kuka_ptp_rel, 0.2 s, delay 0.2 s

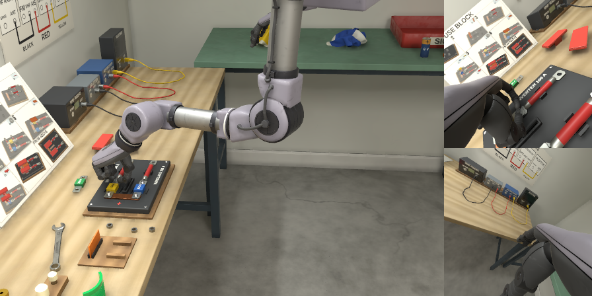R joints -26 60 114 35 -44 31, 407 -474 183, 0 0 -100, 100 0 0, 96, tips 15 -12 123, 26 105 124, 5 106 125, -16 106 122, -40 102 103. L joints -5 5 91 -4 -50 16, 449 325 28, -1 0 -100, -98 -21 1, 2, tips 16 -34 109, 22 -58 109, 5 -45 63, -12 -43 56, -28 -40 51. Torso joints 638. Base. Camera -372 1160 704, 46 -76 -46, -86 -50 -3

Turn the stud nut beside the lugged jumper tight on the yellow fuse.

R: PTP_REL {A1 0.07, A2 -0.15, A3 0.02, A4 -0.02, A5 -0.11, A6 -0.10}
L: PTP_REL {A1 0.03, A2 0.18, A3 0.10, A4 0.30, A5 -0.13, A6 -0.11}
L: GRIP(0.0)
L: SET_thumb({thumb_x -2.7, thumb_y 11.6, thumb_z 10.6})
L: SET_index({index_x 0.6, index_y -10.1, index_z 11.8})
